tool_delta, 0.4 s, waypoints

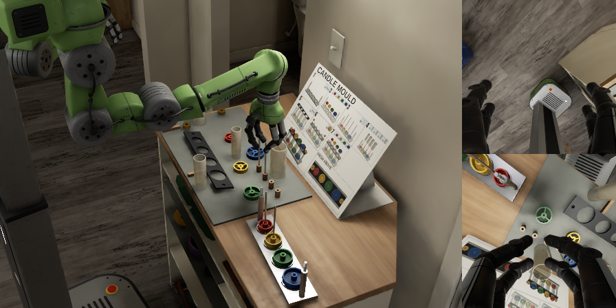R 100 1012 1355, -1 100 0, -82 -1 57, 16, tips 19 -16 146, 18 16 146, -18 16 146, -18 -16 146. L -459 951 1900, 0 100 0, 95 0 -32, 126, tips 18 74 147, 18 -74 147, -18 -74 147, -18 74 147. Base. Camera 1200, 0 61 79, 100 0 0

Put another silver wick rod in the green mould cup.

R443552508501499428500i500501500m500501500r500501500 L500500500 B500500500
